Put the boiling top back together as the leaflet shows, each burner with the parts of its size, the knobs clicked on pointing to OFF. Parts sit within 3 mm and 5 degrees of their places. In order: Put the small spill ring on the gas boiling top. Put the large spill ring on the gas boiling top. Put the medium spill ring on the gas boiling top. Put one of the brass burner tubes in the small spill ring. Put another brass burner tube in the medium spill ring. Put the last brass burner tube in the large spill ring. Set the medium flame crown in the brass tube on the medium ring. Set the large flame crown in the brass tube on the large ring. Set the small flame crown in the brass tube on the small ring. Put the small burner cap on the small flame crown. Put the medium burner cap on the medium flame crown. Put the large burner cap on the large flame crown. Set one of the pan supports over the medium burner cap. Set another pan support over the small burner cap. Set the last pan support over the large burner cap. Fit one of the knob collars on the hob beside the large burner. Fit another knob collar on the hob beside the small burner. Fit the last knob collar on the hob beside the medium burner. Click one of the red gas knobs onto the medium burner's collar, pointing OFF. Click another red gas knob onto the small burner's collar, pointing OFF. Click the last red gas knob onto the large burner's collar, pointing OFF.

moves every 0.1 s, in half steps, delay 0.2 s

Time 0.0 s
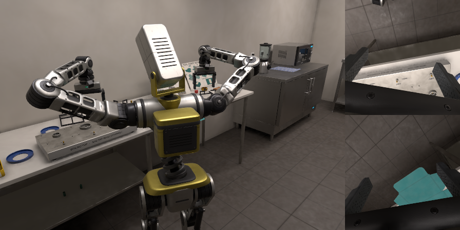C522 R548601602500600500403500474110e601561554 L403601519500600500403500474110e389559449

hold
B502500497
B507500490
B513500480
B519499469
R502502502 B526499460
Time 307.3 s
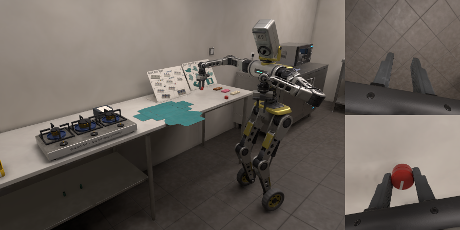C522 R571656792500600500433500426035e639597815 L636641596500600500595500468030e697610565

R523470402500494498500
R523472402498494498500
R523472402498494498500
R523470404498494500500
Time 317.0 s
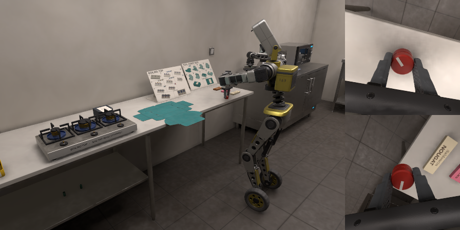C522 R682639805500600500400500508035e752595815 L625675778500600500425500434035e603617710

L465462416
L463466412e446484420
L461468410
L461468410
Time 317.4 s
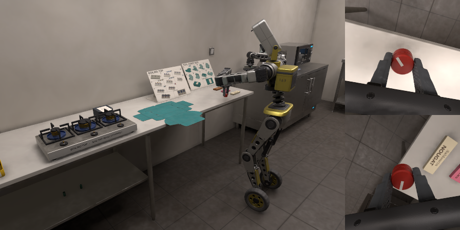C522 R682639805500600500400500508035e752595815 L619666764500600501425500434035e592614697

L463468410
L463468410
L463468410
L461470410
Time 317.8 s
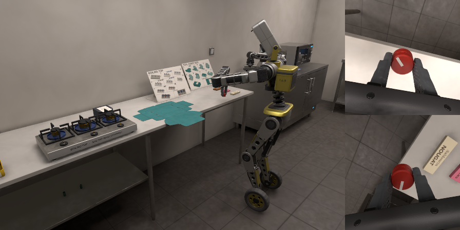C522 R682639805500600500400500508035e752595815 L610658742500600501425500434035e582610673

L461470410
L463468408e501472398
L463468410
L463468410
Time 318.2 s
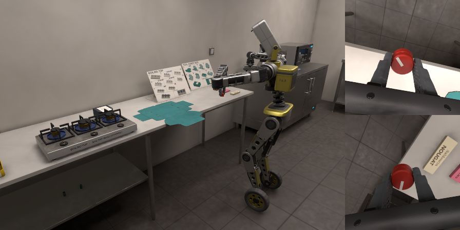C522 R682639805500600500400500508035e752595815 L601651722500600501425500434035e580606651

L463468412
L463470414
L466474422
L472478436
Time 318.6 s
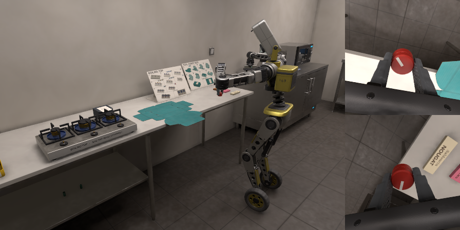C522 R682639805500600500400500508035e752595815 L594645705500600500425500434035e584602634

L480484454
L486488470
L492494486
hold
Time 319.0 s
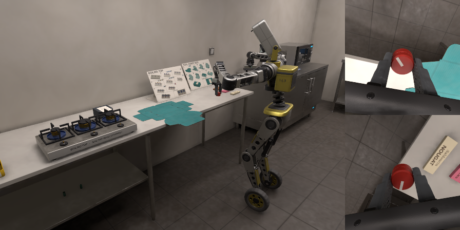C522 R682639805500600500400500508035e752595815 L588639690500600500425500434035e591599618

L500500500
hold
hold
B500500504
B500500511
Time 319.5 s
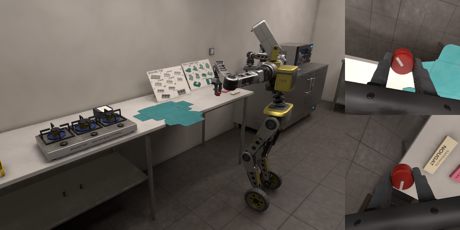C522 R682639805500600500400500508035e752595815 L587639688500600500425500434035e592599618

B500500519
B500500526
B500500532
R498500500 L500500498 B500500539
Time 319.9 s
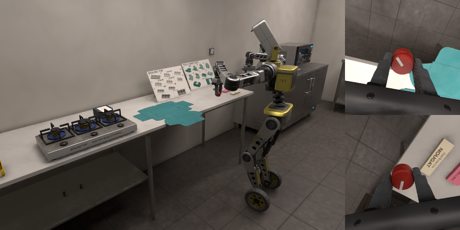C522 R677639804500600500400500504035e746595817 L587639684500600500428500431035e596599612

B500500546
B500500552
B500500558
B500500563
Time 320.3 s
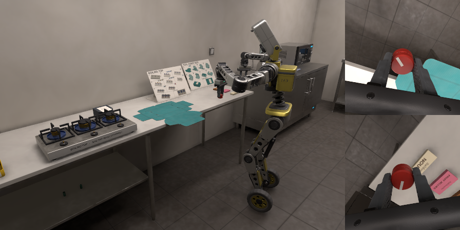C522 R663639801500600500400500491035e728595823 L590639669500600500437500422035e609599599

B500500567
B500500571
R500500498 B500500575
L500500498 B500500577
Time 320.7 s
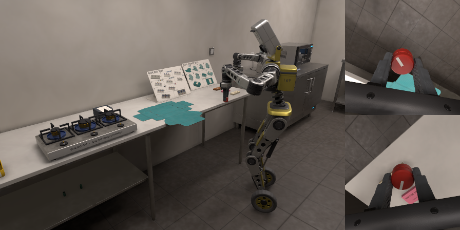C522 R645639793500600500403500474035e708595826 L596639651500600500452500412035e624599586

B500500579
B500500581
B500500582
B500500581
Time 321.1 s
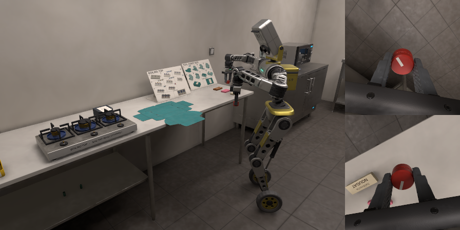C522 R623639777500600500412500452035e677595824 L609639628500600500474500403035e652599572

B500500580
B500500579
B500500577
B500500574
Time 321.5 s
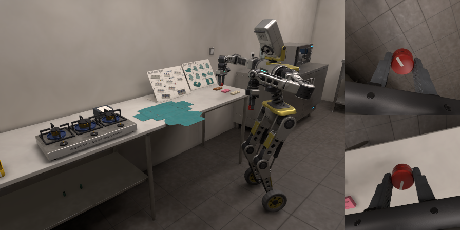C522 R605639756500600500427500431035e645595815 L629639607500600500499500400035e684599564

B500500571
B500500567
B500500562
B500500556
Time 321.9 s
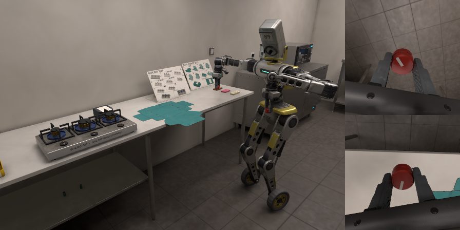C522 R593639730500600500447500415035e613595795 L653639592500600500525500403035e722599565

B500500551
B500500545
L498500502 B500500538
R500500502 B500500531
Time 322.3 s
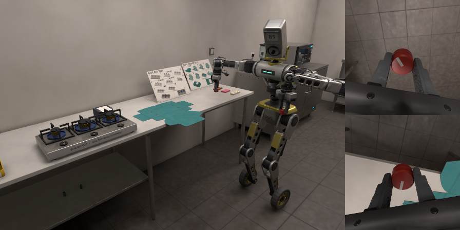C522 R588639711500600500462500407035e598595780 L671639586500600500541500409035e742599571

B500500525
B500500518
R500500502 B500500510
L498500500
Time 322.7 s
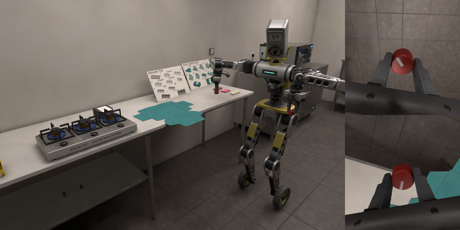C522 R587639702500600500470500405035e593595773 L680639585500600500548500412035e750599574

hold
hold
hold
B501500500
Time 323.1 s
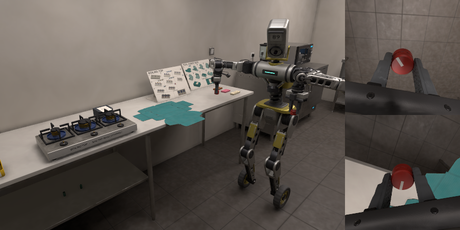C522 R587639701500600500472500404035e592595772 L682639584500600500550500413035e752599575

B504500500
B510500500
B517500501
B523500501
B529500501
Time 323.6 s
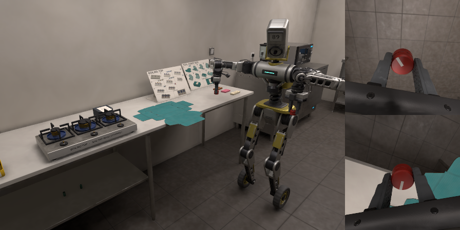C522 R585639699500600500472500404035e589595769 L680639583500600500550500413035e749599572

B535500500
B540500501
B544500501
B549500501
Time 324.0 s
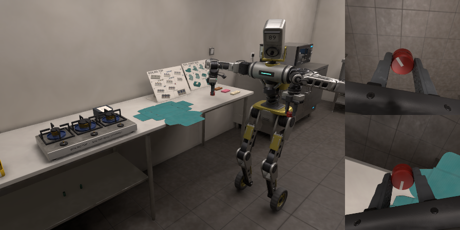C522 R576639691500600500472500404035e580595762 L671639575500600500550500413035e741599566

B553500501
B557500501
B561500501
B564500501
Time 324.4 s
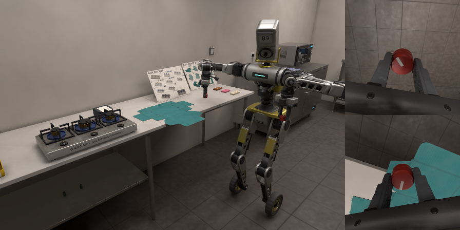C522 R559639677500600500472500404035e564595748 L655639561500600500550500414035e725599552

B566500502
B569500502
B570500501
B571500501
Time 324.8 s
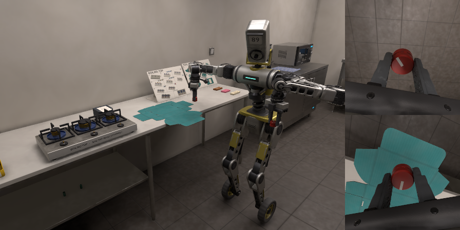C522 R537639659500600500473500404035e541595730 L633639543500600500551500414035e703599534

B572500502
B572500502
B571501501
B570501501
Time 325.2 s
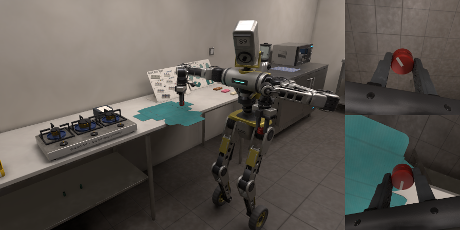C522 R513639638500600500473500404035e517595709 L609639523500600500551500414035e680599514

B568500502
B566500502
B563500501
B560500501
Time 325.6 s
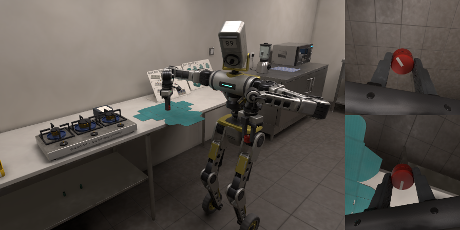C522 R486639614500600500474500403035e487595683 L583639500500600500551500414035e651599489

B557500501
B554500501
B549500501
B544500501
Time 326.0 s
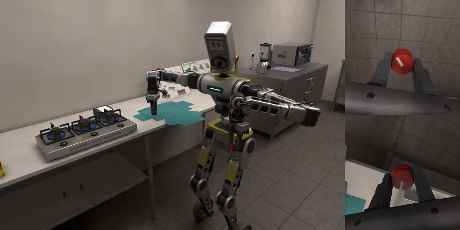C522 R466639597500600500474500403035e467595666 L563639483500600500552500414035e632599473

B539500501
B534500501
B528500501
B522500500
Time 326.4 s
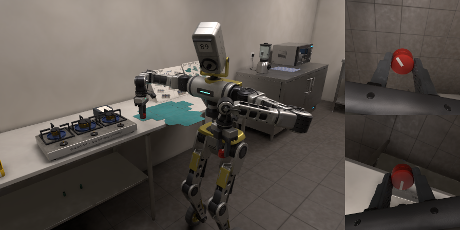C522 R451639584500600500474500403035e453595654 L549639470500600500552500415035e618599461

B516500500
B510500500
hold
hold
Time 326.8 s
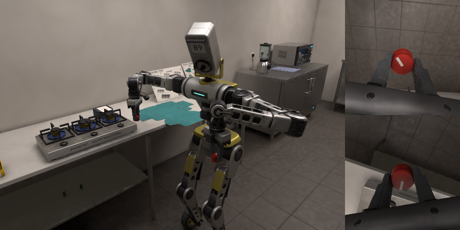C522 R445639578500600500475500403035e447595649 L543639464500600500552500415035e613599456

hold
hold
hold
R480500518500504500500
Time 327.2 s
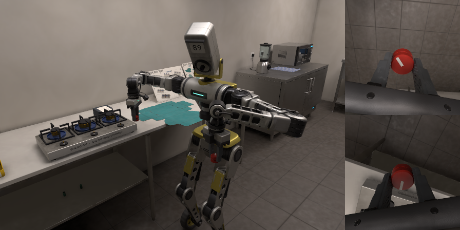C522 R445639578500600500475500403035e447595649 L543639464500600500552500415035e613599456

R458502536500506500500
R436504554500510500500
R422504566500512500500
R418504570500514500500
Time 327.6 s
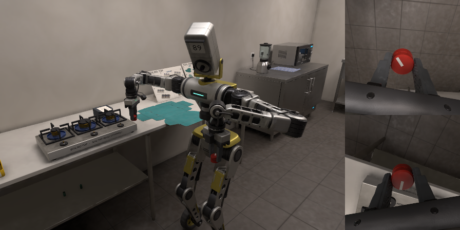C522 R438640583501600500471500404035e451596654 L542639464500600500552500415035e613599456

R420504568502514502500
R426506562502512502500
R438510552500510502500
R458516536500506502500
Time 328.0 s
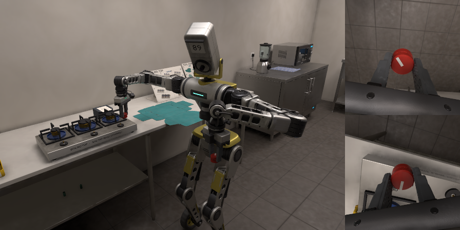C522 R422641596501600500463500407035e455596659 L542639464500600500552500415035e613599456

R476516520500504500500
R490510508
hold
hold
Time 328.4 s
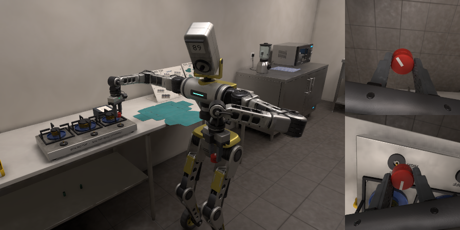C522 R412644605501600500458500409035e457597661 L542639464500600500552500415035e613599456

hold
hold
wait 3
R504518506
R506538512
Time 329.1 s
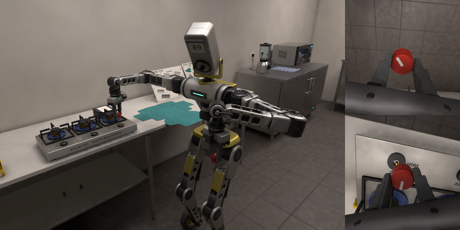C522 R412644605501600500457500410035e457597661 L542639464500600500552500415035e613599456

R506548516
R506546514
R504534508
R502524502
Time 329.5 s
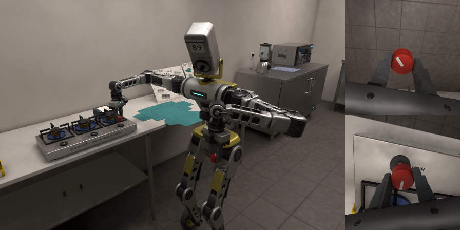C522 R413653608501600500457500410035e459597663 L542639464500600500552500415035e613599456

R500520500
R500516500
R500510500
hold
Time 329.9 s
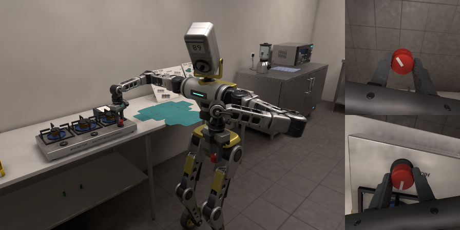C522 R413658608501600500457500410035e459597663 L542639464500600500552500415035e613599456

R500500500
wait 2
R500504500
R500510500
R500514500
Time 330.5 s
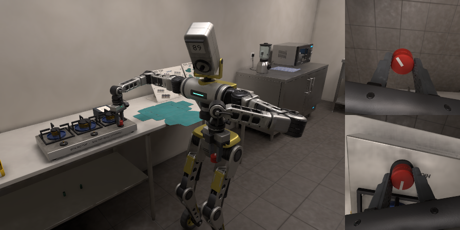C522 R413659608501600500457500410035e459597663 L542639464500600500552500415035e613599456

R500518500
R500522500
R500524500
hold
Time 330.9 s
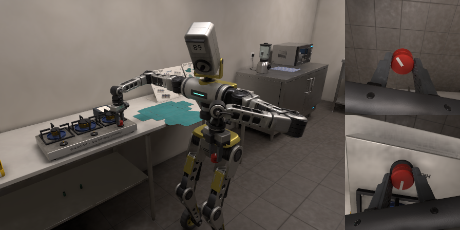C522 R413659608500600500457500410035e459597663 L543639464500600500552500415035e613599456

hold
R500516502
R500508502
R500500500
R500494500
R500492500
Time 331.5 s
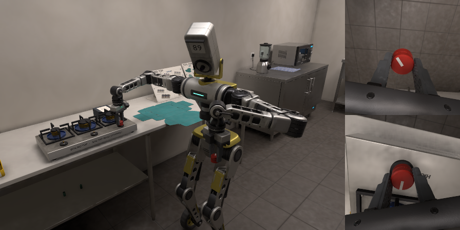C522 R413659608500600500457500410035e459597663 L543639464500600500552500415035e613599456

hold
hold
R500492500502502500515
hold
hold
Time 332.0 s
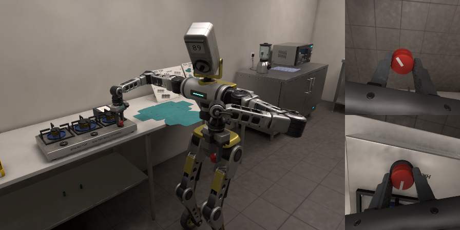C522 R413659608500600500457500410037e459597663 L542639464500600500552500415035e613599456

hold
R500494500
R502476500
R514462488500496500500
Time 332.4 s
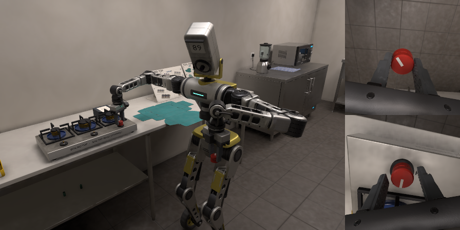C522 R413658608500600500456501410050e459597663 L542639464500600500552500415035e613599456

R534456466500494500500
R552458446500492500500
R566468434500488500500
R572476428500488500500
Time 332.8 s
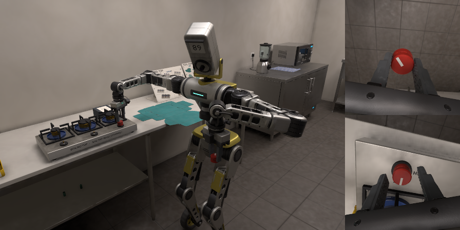C522 R418649603500600500459500409050e458597662 L542639464500600500552500415035e613599456

R574478426500488500500
R570482432500488498500e468494462 Le500500498
R560484440500488498500e470492460
R546488452498492500500e476496464
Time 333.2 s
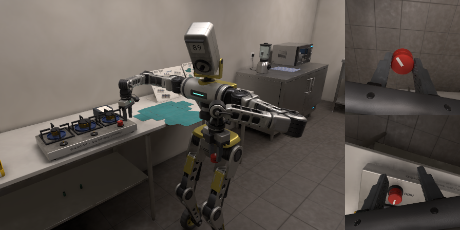C522 R434644587499600501468500405050e452597655 L542639464500600500552500415035e613599456

R534492466500494500500e482496474
R520494480
hold
R500500500498500498500
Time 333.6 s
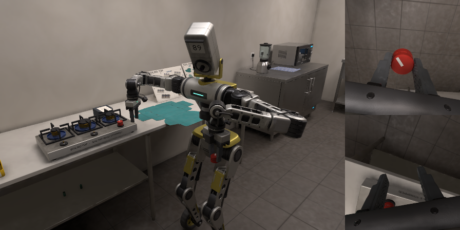C522 R444641578499600501474501403050e447595649 L542639464500600500552500415035e613599456

hold
R500500500
B502500498
B509500490
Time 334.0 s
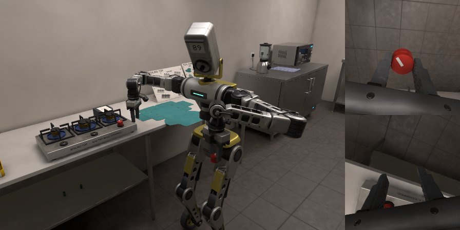C522 R444641578500600500474500403050e447595649 L542639464500600500552500415035e613599456

B519500479
B529499469
B538498460
R498502502 L496500500 B545498451
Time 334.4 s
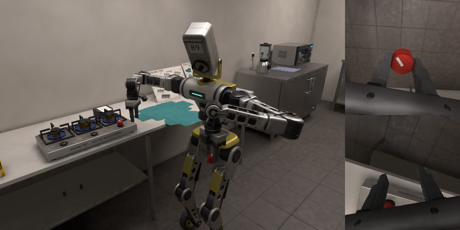C522 R440641579500600500470500405050e446595651 L533639461500600500548500412035e600599448

B552498443
B558497437
B562496432
B565495429
